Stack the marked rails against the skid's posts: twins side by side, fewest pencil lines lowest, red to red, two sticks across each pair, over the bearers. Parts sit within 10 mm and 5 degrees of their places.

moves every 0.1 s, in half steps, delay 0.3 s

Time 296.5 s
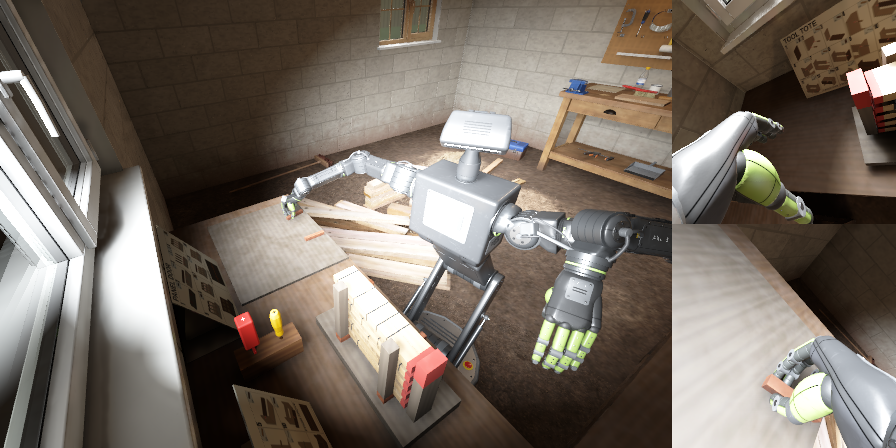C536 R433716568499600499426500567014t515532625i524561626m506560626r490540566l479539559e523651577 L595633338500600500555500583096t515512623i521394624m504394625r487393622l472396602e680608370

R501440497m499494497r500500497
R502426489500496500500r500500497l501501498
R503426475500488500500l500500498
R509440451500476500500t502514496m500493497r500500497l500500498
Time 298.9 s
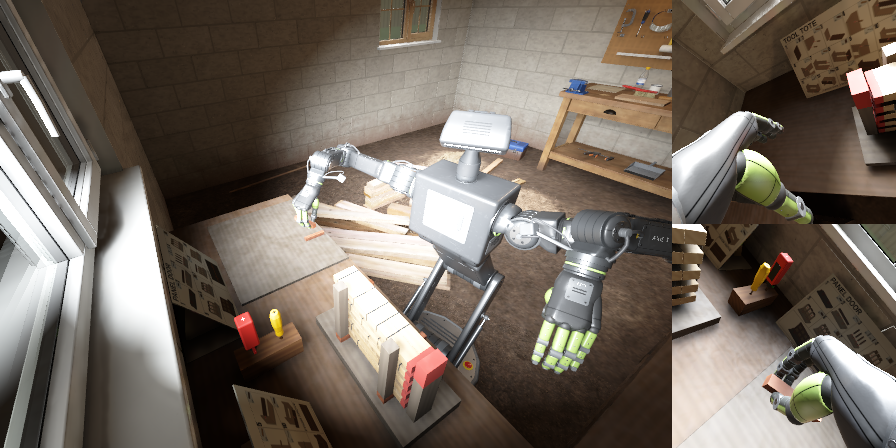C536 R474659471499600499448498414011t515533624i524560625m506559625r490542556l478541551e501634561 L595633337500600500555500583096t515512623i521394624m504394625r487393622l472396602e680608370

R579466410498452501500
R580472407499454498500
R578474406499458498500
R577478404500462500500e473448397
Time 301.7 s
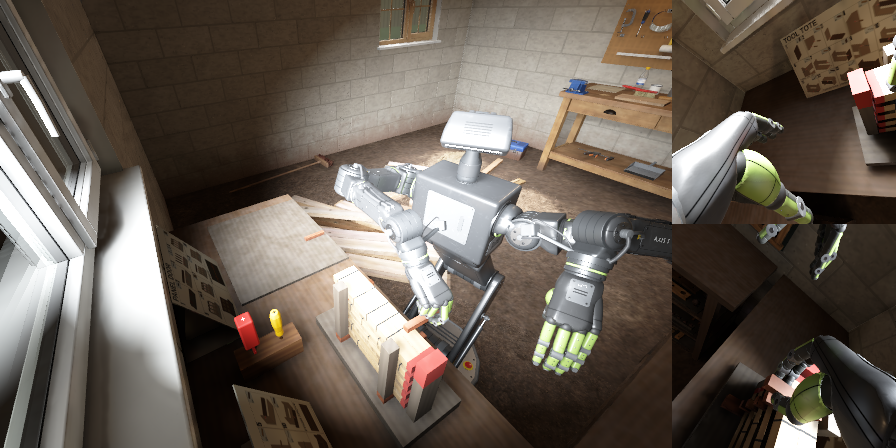C536 R549649364500600499553499415011t514533624i524560625m506559625r490543556l478541551e507610454 L595633337500600500555500583096t515512623i521394624m504394625r487393622l472396602e680607370

R496516500
R501514502e503500497
Re503498497
hold
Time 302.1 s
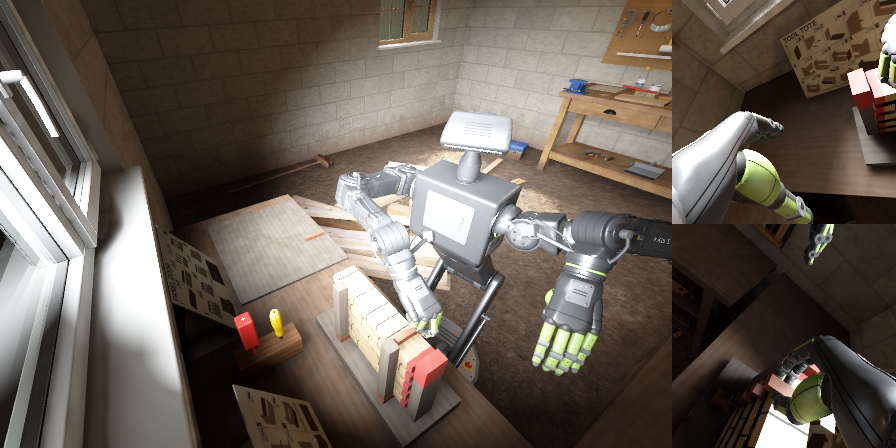C536 R544653360501600499554499416011t514533624i524560625m506559625r490543556l478541551e507615451 L595633337500600500555500583096t515512623i521394624m504394625r487393622l472396602e680607370

R500500504
hold
Rt502514496
hold
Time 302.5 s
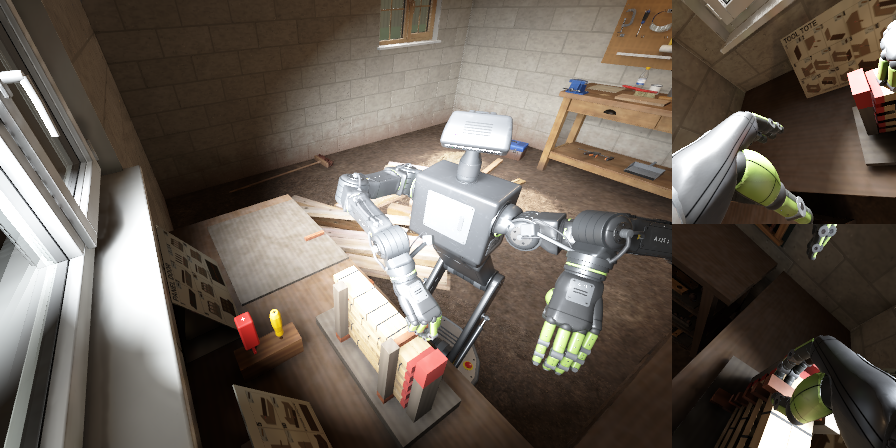C536 R544655360501600499554499416011t514533624i524560625m506559625r490543556l478541551e507615451 L595633337500600500555500583096t515512623i521394624m504394625r487393622l472396602e680607370

R501500502
hold
hold
R500500504
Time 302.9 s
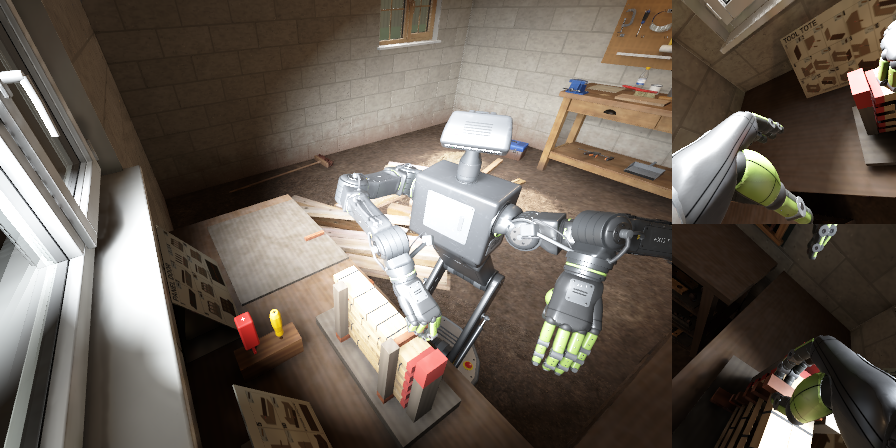C536 R544656360501600499554499416011t515533624i524560625m506559625r490543556l478541551e507615451 L595633337500600500555500583096t515512623i521394624m504394625r487393622l472396602e680607370

hold
Rt501511497i499496499m500495498
Rt500503499i500498499m500498499
R499498503t500499500i500501500m500501500
Rt500497500i500503500m500503500
R501498504t500496500i500504500m500504500
Rt500497500
hold
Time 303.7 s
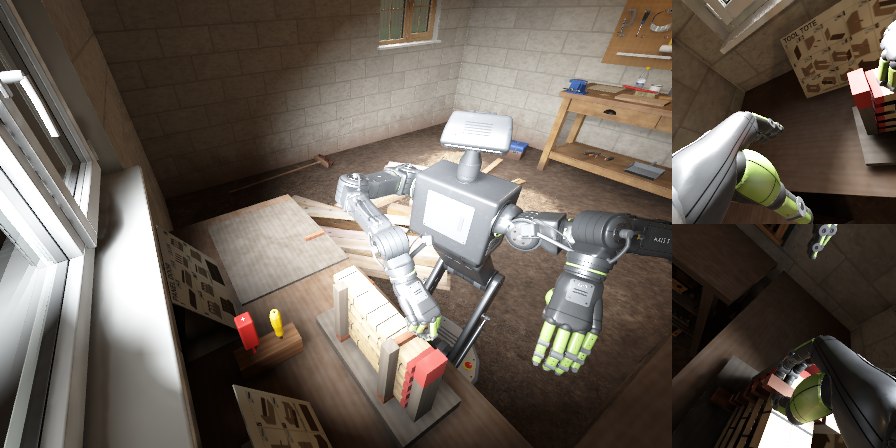C536 R543656360501600499554499416013t515532624i524561625m506560625r490543556l478541551e507615451 L595633337500600500555500583096t515512623i521394624m504394625r487393622l472396602e680607370

Rt500498500
hold
R500498504
R498498507
hold
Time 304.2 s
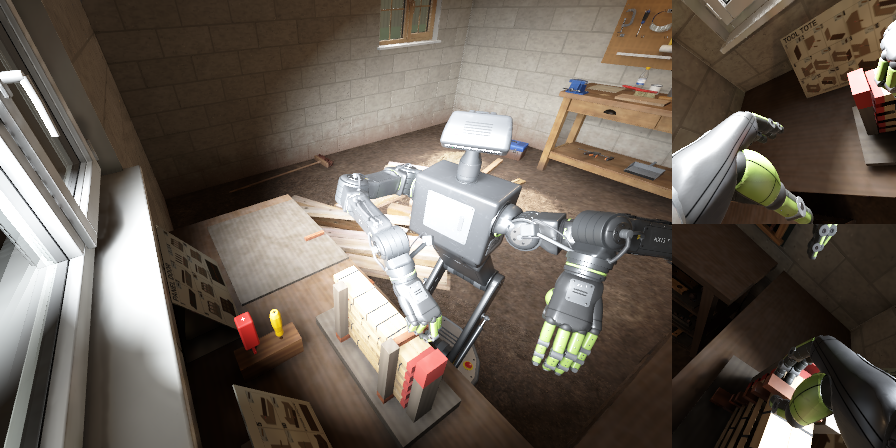C536 R544656360501600499554499416020t515529624i524565625m506563625r490543556l478541551e507615451 L595633337500600500555500583096t515512623i521394624m504394625r487393622l472396602e680607370

Rt500501500
hold
R501498504
R501490504
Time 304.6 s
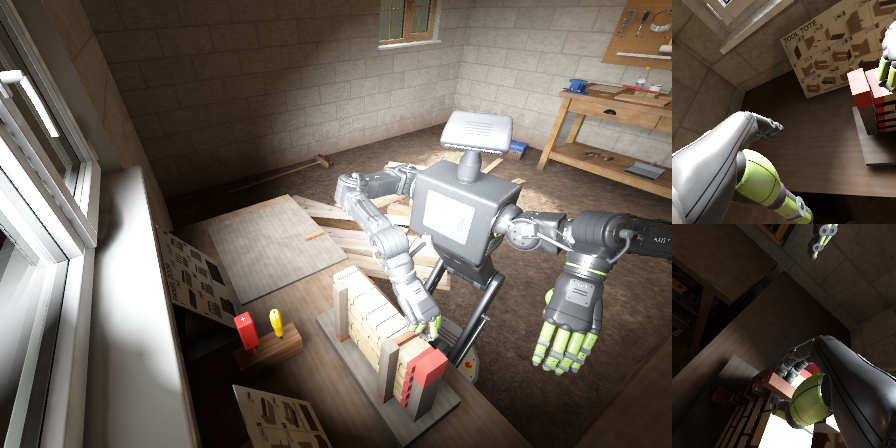C536 R543656360501600499554499416021t515529624i524565625m506564625r490543556l478541551e506615452 L595633337500600500555500583096t515512623i521394624m504394625r487393622l472396602e680607370

R501468504
R504450511m500501500r500499502l500499502
R512452532t500499500i500501500m500502500r500500504l500499503
R510468560r500499504l501497504e475468542
R494490590r500497505l501499505e452474570
R476506612r500497504l500500503e437488588
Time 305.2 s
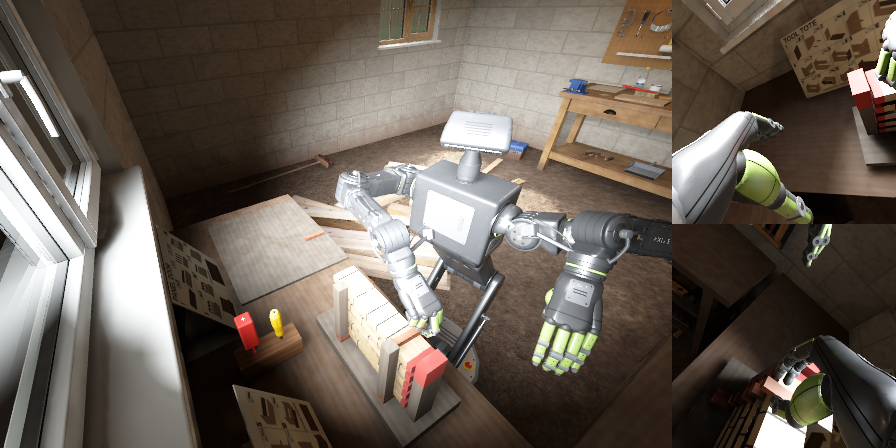C536 R544650361501600499554499416020t515529624i524565625m506564625r490543556l478541552e507613452 L595633337500600500555500583096t515512623i521394624m504394625r487393622l472396602e680607370

R462518619r500499504l500500503e436502597
R455524618r500501503e443510603
R452526617502502499500t500499501r500500502
R452526617r500500502l500500501
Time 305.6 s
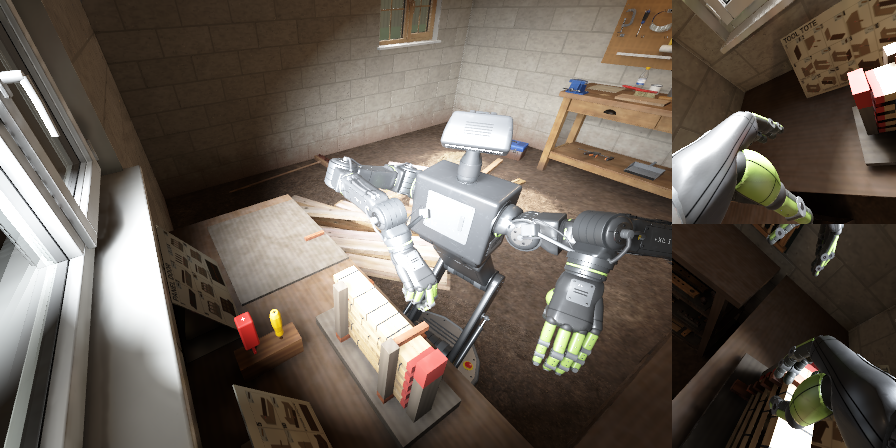C536 R543647378500600499554499416022t515528624i524566625m506566625r490540562l479539557e497608467 L595633337499600500555500583096t515512623i521394624m504394625r487393622l472396602e680607370

R450528617e467528615
R447528614e476532618
R445530613e486538621
R442532612e497544621
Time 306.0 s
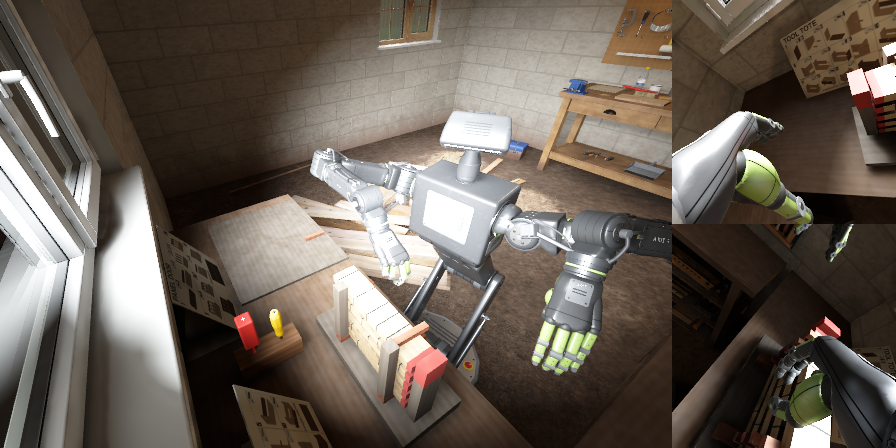C536 R532653403501600498553498415023t514527624i524566625m506566625r490540565l478539559e485611491 L595633337500600500555500583096t515512623i521394624m504394625r487393622l472396602e680608370

R441532610e508546623
R441532610e520546621
R439532609e531544616
R438532607502502499500
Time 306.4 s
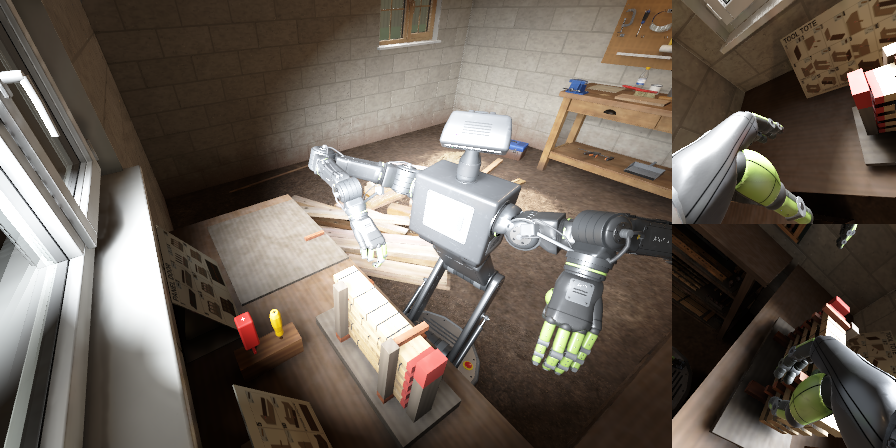C536 R520660427500600498553498415023t514527625i524566625m506566625r490540566l478539559e482619518 L595633337500600500555500583096t515512623i521394624m504394625r487393622l472396602e680608370

R436534608
R440534606
R440536606
R440536606
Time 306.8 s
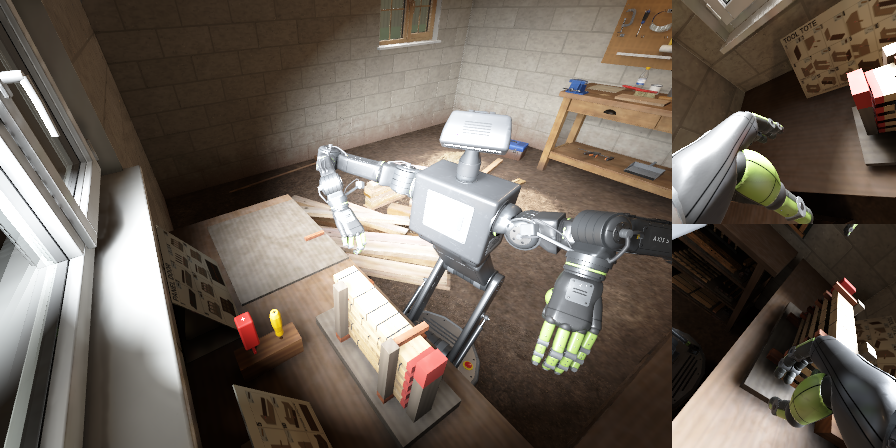C536 R507667450501600498553498415023t514527625i524566625m506566625r490540566l478539559e489629544 L595633337500600500555500583096t515512623i521394624m504394625r487393622l472396602e680608370

R442538607
R445540609
R449540607501500502500e558516544
R454540610e553516538
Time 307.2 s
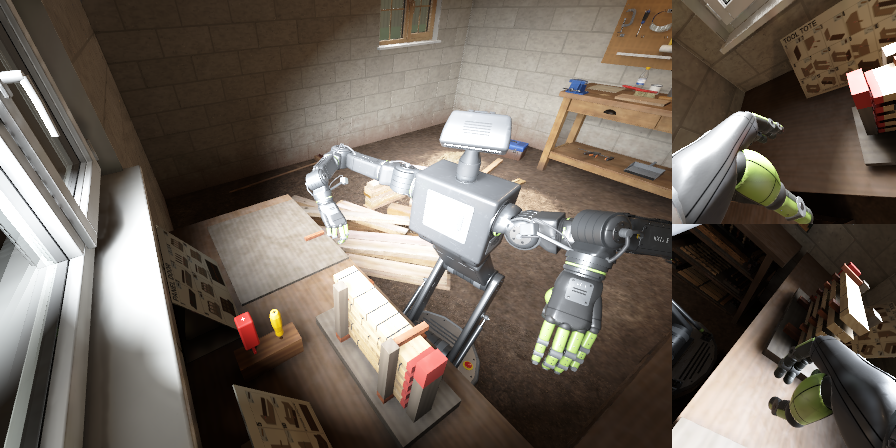C536 R494675473501600498552498415023t514527625i524566625m506566625r490540566l478539559e501636562 L595633337500600500555500583096t515512623i521394624m504394625r487393622l472396602e680608370

R457542611e546516530
R459544612
R464546612502502499500
R467548609
